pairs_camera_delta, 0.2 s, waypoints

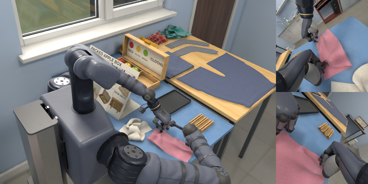R 270 279 1407, -7 80 60, 57 -46 68, 0, tips 21 44 80, 17 47 124, 6 44 74, -10 41 66, -23 38 60. L 126 212 1477, -7 80 60, -87 -34 35, 0, tips 22 -44 81, 17 -48 125, 6 -43 75, -10 -40 66, -22 -39 59. Base. Camera 1061, 7 -80 -60

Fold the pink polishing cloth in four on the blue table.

R: position x=+0 y=+2 z=+1 rotation rx=-0.1 ry=-0.1 rz=+0.1 thumb thumb_x=+0 thumb_y=+0 thumb_z=+0 index index_x=+0 index_y=+2 index_z=+1 middle middle_x=+0 middle_y=+0 middle_z=+0 ring ring_x=+0 ring_y=+0 ring_z=+0 little little_x=+0 little_y=+0 little_z=+0 | L: position x=-3 y=-2 z=+6 rotation rx=+0.0 ry=-0.1 rz=+0.1 thumb thumb_x=+0 thumb_y=+0 thumb_z=+0 index index_x=+0 index_y=-1 index_z=+1 middle middle_x=+0 middle_y=+0 middle_z=+0 ring ring_x=+0 ring_y=+0 ring_z=+0 little little_x=+0 little_y=+0 little_z=+0 | base forward=+0 left=+0 turn_left=+0.0
